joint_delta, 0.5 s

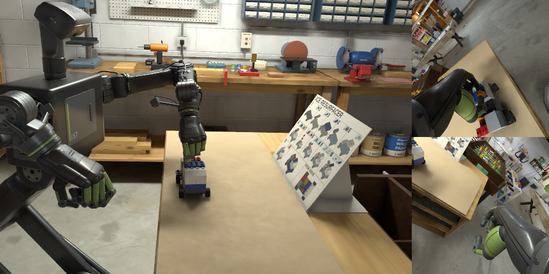R joints 124 100 -95 119 96 -81 5, 356 -418 185, 1 0 -100, 96 26 1, 12, tips 18 28 106, 18 66 108, 6 44 74, -10 40 66, -21 39 60. L joints 101 41 -94 115 90 -52 10, 426 33 111, 4 0 -100, -40 92 -2, 3, tips 17 -34 105, 19 -59 108, 7 -45 63, -10 -43 56, -22 -42 51. Torso joints 324. Base. Camera 710 -975 563, -21 92 -33, 97 24 5

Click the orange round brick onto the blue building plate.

R500500500500500500500499t500499500i500500500m500500500r500500500l501500499 L501501501500504496498497t501495497i501509495m500500500r500500500l500500500 B500500500
